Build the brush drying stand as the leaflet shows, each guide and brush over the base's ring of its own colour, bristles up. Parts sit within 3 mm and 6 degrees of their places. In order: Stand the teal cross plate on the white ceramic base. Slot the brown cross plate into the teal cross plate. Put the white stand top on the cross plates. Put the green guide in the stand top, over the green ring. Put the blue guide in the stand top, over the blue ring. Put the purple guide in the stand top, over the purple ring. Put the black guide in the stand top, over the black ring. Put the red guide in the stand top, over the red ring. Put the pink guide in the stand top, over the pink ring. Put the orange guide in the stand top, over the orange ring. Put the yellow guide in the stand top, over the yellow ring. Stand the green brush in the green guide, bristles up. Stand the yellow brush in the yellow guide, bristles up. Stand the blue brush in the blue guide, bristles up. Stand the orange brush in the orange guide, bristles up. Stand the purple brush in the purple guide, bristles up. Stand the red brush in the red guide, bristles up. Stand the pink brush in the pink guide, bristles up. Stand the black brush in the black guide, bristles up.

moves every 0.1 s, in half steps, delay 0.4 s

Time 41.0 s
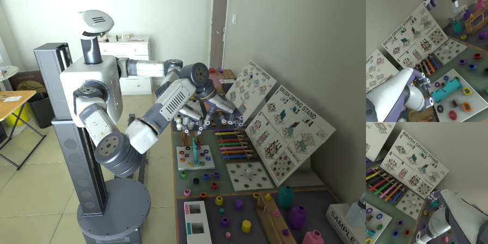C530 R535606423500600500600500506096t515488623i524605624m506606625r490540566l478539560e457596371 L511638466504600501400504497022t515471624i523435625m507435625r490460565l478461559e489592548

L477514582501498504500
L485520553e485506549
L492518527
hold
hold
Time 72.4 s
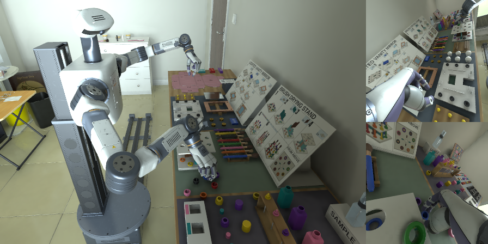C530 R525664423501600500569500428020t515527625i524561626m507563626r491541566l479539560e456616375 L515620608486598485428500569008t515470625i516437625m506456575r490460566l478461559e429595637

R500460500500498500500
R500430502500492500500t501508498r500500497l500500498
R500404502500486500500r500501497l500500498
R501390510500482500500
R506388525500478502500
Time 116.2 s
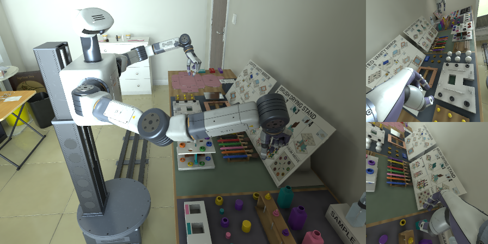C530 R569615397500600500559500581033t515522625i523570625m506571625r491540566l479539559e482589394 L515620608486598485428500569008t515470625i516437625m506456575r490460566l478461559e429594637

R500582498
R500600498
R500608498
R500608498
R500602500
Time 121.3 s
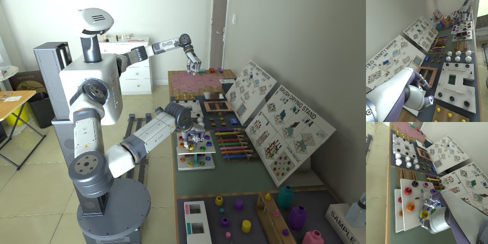C530 R508640442500600500560500580019t516530625i524564625m506565625r490542558l478541553e439607364 L515620608486598485428500569008t515470625i516437625m506456575r490460566l478461559e429594637

R500510498
R500506500
hold
hold
R500502500t500505499i500497500m500497499
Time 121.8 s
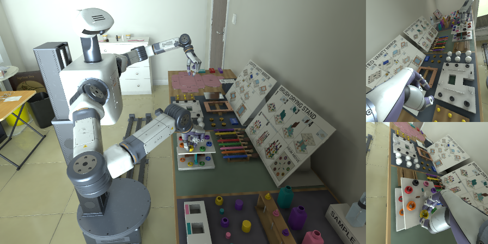C530 R508641441500600500560500580019t516530625i524564625m506565625r490542558l478541553e438607364 L515620608486598485428500569008t515470625i516437625m506456575r490460566l478461559e429594637

R500504500t500502500i500499500m500499500
Rt500499500i500501500m500501500
Rt500497500i500503500m500503500
R500498500t500495500i500505500m500505500
R500492500t500493500i500506500m500506500r500498503l500500502
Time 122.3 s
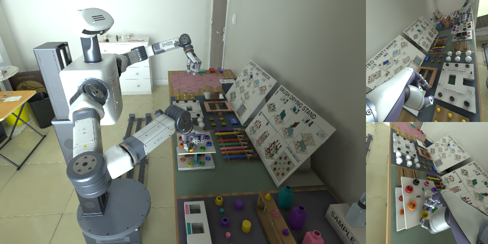C530 R508642441500600500560500580019t516530625i524564625m506565625r490542558l478541553e438607364 L515620608486598485428500569008t515470625i516437625m506456575r490460566l478461559e429594637

R498478498500498502500t500495500i500504500m500503500r500499505l500500503
R491464493503496506500l500499503
R479452479505494509500t500500499r500500504l500500503
R465450465508492513500
R458456458510492515500r500500502l500500502
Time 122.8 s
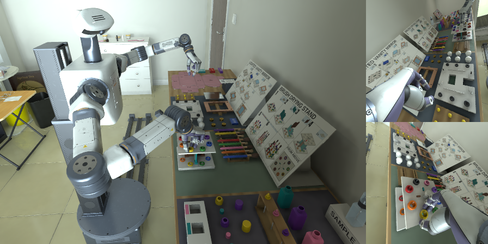C530 R508642441500600500560500580030t516525625i524569625m506570625r490542558l478541553e438607364 L515620608486598485428500569008t515470625i516437625m506456575r490460566l478461559e429594637

R458468460510492515500r500500502
R467478466508492511500
R478486477505494507500r500499501l501500501
R488496490503498506500
Rl501499501
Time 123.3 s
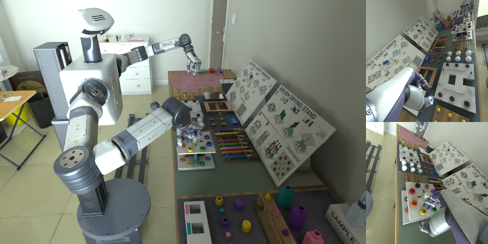C530 R501631435491600505555500583033t516523624i524571625m506571625r490541564l478541557e432599361 L515620608486598485428500569008t515470625i516437625m506456575r490460566l478461559e429594637

hold
hold
R500496500 L500496500
R500484500e500484500 L500486500e502484500
R500470500e500466500 L500470500e500468500
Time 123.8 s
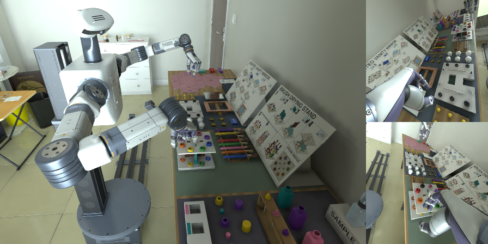C530 R496628430485598509552500586033t516523624i524571625m506571625r490540566l479540559e426593359 L515620608486598485428500569008t515470625i516437625m506456575r490460566l478461559e429594637

R500456500e500454500 L500456500e500454500
R500448500e500454500 L500448500e502452500
R500442500e502454500 L500440500e504450499
R500450500e500456500 L500450500e502454500
R500454500e500456500 L500456500e502456500
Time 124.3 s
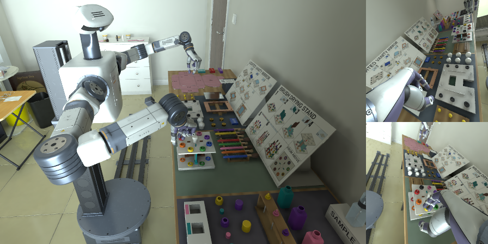C530 R496623430485598509552500586033t516523624i524571625m506571625r490540566l479539559e426590359 L515615608486598485428500570008t515470625i516437625m506456575r490460566l478461559e429591637

R500458500e500456500 L500460500e500456500
R500454500e500454500 L500454500e500454500
R500456500e500454500 L500456500e500454500
R500464500e498452500 L500464500e498456500
R500478500e498464500 L500478500e498466500
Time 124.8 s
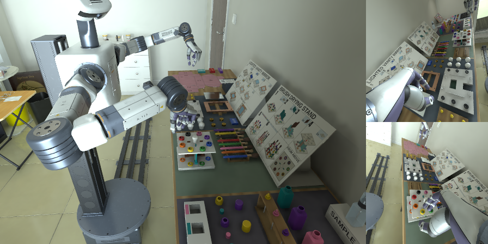C530 R496610430485598509552500585033t516523624i524571625m506571625r490540566l479539559e426578359 L515602608486598485428500570008t515470625i516437625m506456575r490460566l478461559e429579637

hold
hold
hold
hold
hold
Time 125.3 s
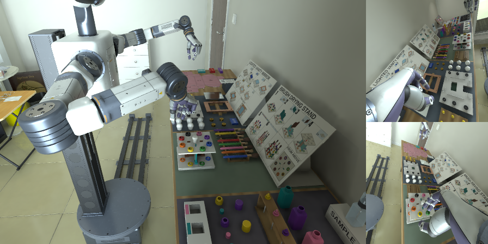C530 R496601430485598509552500586033t516523624i524571625m506571625r490540566l479539559e426566359 L515593608486598485428500569008t515470625i516437625m506456575r490460566l478461559e429567637

R500500500
B500499495
L500500500 B500497485
B500495472
B500493461
B500491451
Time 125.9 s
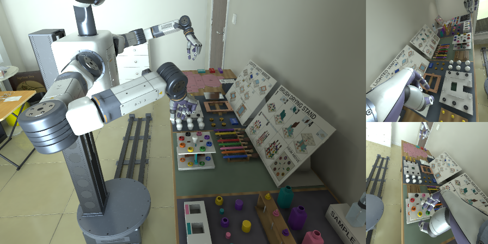C530 R496601430485598509552500585033t516523624i524571625m506571625r490540566l479539559e426566359 L515593608486598485428500570008t515470625i516437625m506456575r490460566l478461559e429567637

B501489442
B502488434
B502487430
B503487426
B504486423
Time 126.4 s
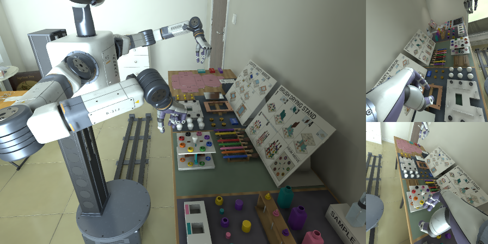C530 R485601412486598511563500577033t516523624i524571625m506571625r490540566l479539559e409566353 L530593586484598487439500579008t515470625i516437625m506456575r490460566l478461559e445567628

B504486422
B505487425
B506489429
B506490434
B505491442
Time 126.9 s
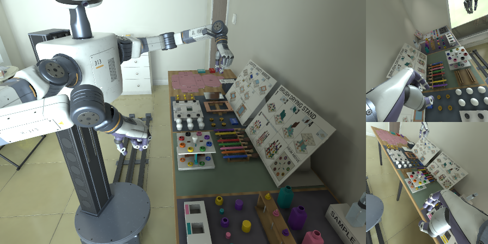C530 R460601382490598514582500557033t516523624i524571625m506571625r490540566l479539559e371566346 L550593537481598492463500593008t515470625i516437625m506456575r490460566l478461559e479567602

B505492450
B505495461
B504496471
L503502504500500500500 B501497483
hold
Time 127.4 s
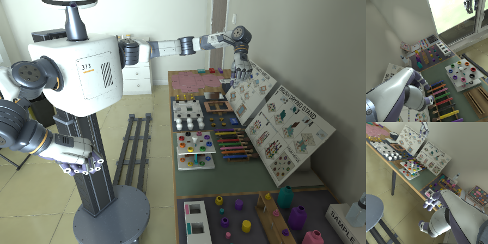C530 R432601362494598517594500535033t516523624i524571625m506571625r490540566l479539559e335566349 L558593489479598497487500599008t515470625i516437625m506456575r490460566l478461559e506567568

L498498502
hold
R502500500
hold
hold
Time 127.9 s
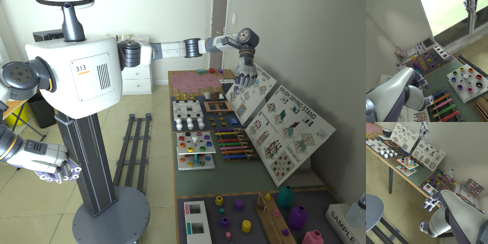C530 R423601357495598517596500527033t516523624i524571625m506571625r490540566l479539559e323566353 L558593474479598499495500600008t515470625i516437625m506456575r490460566l478461559e514567554

hold
hold
R502500500500494500500 L508526503
R500500500500488500500 L517552504
R500500500500488500500 L525580505
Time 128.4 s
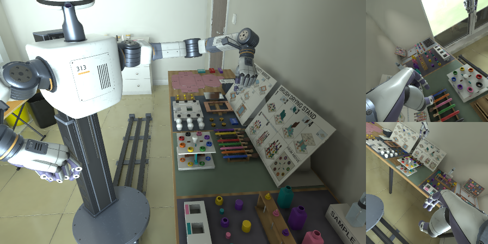C530 R423601357495598517596500528033t516523624i524571625m506571625r490540566l479539559e323566352 L558593475479598499494500600008t515470625i516437625m506456575r490460566l478461559e514567555

R500500500500490500500 L531594504
L533604505
L533608507
L533608507
L533606505e510530470
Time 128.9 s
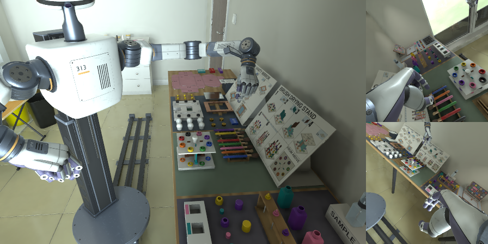C530 R423601357494598517594500534033t516523624i524571625m506571625r490540566l479539559e325568352 L562605475479598499494500600008t515470625i516437625m506456575r490460566l478461559e514570554

L533608505500498500500
L533608505
L529602506
L525588505
L517568504
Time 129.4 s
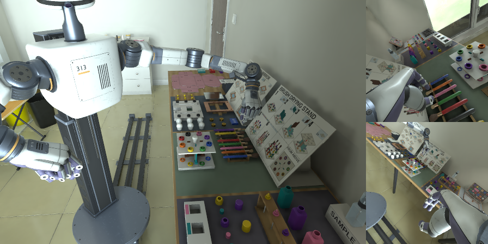C530 R423601357494598516593500536033t516523624i524571625m506571625r490540566l479539559e326569351 L571633477479598499494500600008t515470625i516437625m506456575r490460566l478461559e516578548

L508548501
L504524499
L502508500
hold
hold
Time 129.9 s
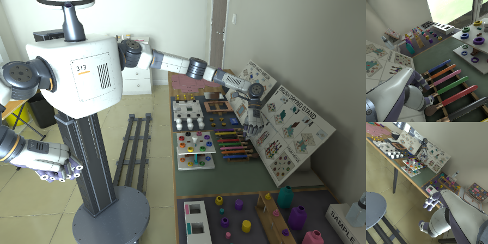C530 R423601357494598516593500536033t516523624i524571625m506571625r490540566l479539559e326569351 L577656478478598499494500600008t515470625i516437625m506456575r490460566l478461559e518588537

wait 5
L500512498
L498526498
L496530499
L496524499t500494500i500503501
L496514499
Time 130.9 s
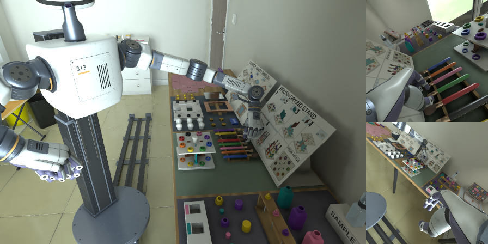C530 R423601357494598516593500536033t516523624i524571625m506571625r490540566l479539559e326569351 L577658478479598499494500600008t515470625i516437625m506456575r490460566l478461559e518590535

Lt500494499i500504500
L498500500t500498500i500507500
L498500500t501500500i501507500
Lt500499499i500502499
Lt501493498i501505498m500500499r500500499
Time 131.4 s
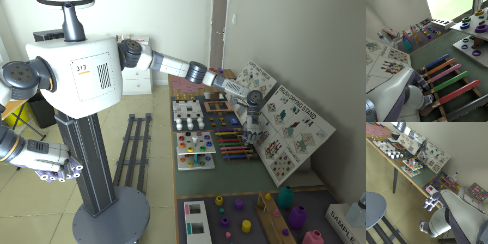C530 R423601357494598516593500536033t516523624i524571625m506571625r490540566l479539559e326569351 L576664478479598499494500600003t515466625i516439626m506456575r490460566l478461559e518593533

Lt501488496i501508496m500500497r500500497l500500497
Lt501488496i502509496l501500497
Lt501489497i502510497m500500497r500500497
Lm500500497r500500497l501499498
Lm500500497r500500497l501499498e494510501
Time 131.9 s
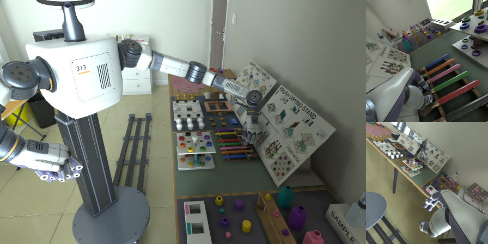C530 R423601357494598516593500536033t516523624i524571625m506571625r490540566l479539559e325569351 L576664478479598499494500600001t515465624i516442626m506456574r490460566l478461559e517593534

Li501511496m500500497r500500497l500500498e490520499
L500500498m500500497r500500497l500500498e489526495
Le491526493
Lm500500497r500499498l500499498e489526492
Le491524491
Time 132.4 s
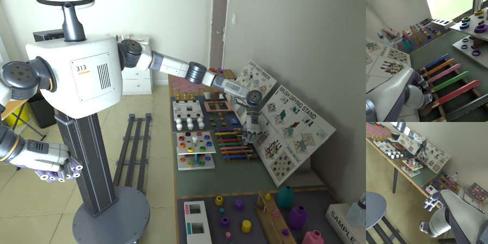C530 R423601357494598516593500536033t516523624i524571625m506571625r490540566l479539559e326569351 L576664478479598499493500600000t515463624i516442626m506456569r490460561l479460555e517593534

Le490524489
Lm500500497r499499499l500499499e490524487
L500492500e491518493
L498470500e495504509
L494446499499502494500m500499499r500499499
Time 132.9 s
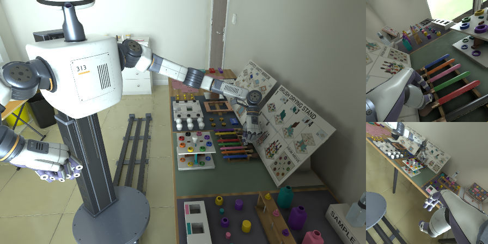C530 R423601357494598516593500536033t516523624i524571625m506571625r490540566l479539559e326569351 L576664478479598499494500600000t515464624i516442626m507456566r491459558l479459552e515600532

L484424500493508483500
L472412502486516472500
L460402502481522464500
L454398501478524459500
L451396499478524457500
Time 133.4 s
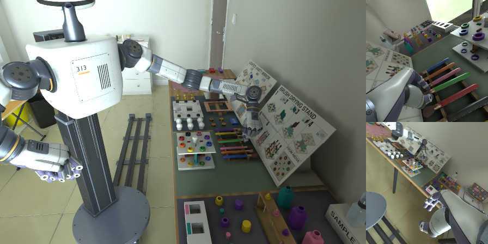C530 R423601357494598517593500536033t516523624i524571625m506571625r490540566l479539559e326569351 L575656477482598498495501600000t515464624i516442626m507455563r490458557l478458551e513603533

L449400497478524457500
L446406492477526455500
L441418484477528455500
L438430475475528455500e455510539
L433444467475526455500e454542519
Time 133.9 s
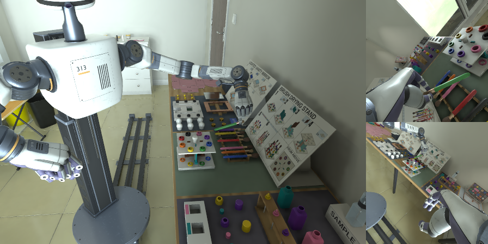C530 R423601357494598517593500536033t516523624i524571625m506571625r490540566l479539559e326569351 L566630477515597482517516597001t515464624i516442626m507455563r490458556l478458551e504597557

L430458462477526453500e454558507
L426468452477526453500e457562498
L423482442475526453500e460566488
L420494435477526455500e463566479
L419502429477526455500e464566473
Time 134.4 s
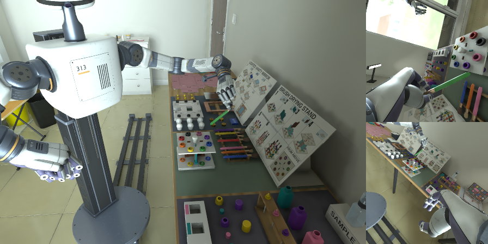C530 R423601357494598516593500536033t516523624i524571625m506571625r490540566l479539559e325569351 L551610470545577456547521585001t515464624i516442626m507455563r490458556l478458551e493595570

L421508430478526457500
L430514437480524460500
L447518451483518468500
L465526469491512481500
L484528484
